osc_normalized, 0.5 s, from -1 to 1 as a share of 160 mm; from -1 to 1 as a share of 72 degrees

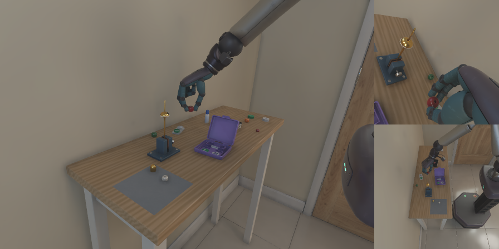R 595 -64 126, 0 0 -100, 80 60 0, 14, tips 15 31 124, 24 60 126, 6 59 125, -10 41 57, -21 40 52. Base. Camera 189 494 322, 56 -75 -35, -79 -61 5

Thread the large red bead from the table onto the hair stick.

[-0.015, 0.590, 0.372, -0.003, 0.000, 0.021, 0.99, 0.000, 0.019, -0.006, 0.000, 0.000, 0.000, 0.000, 0.000, 0.000, -0.005, 0.010, -0.010, -0.003, 0.005, -0.006, 0.000, 0.000, 0.000]
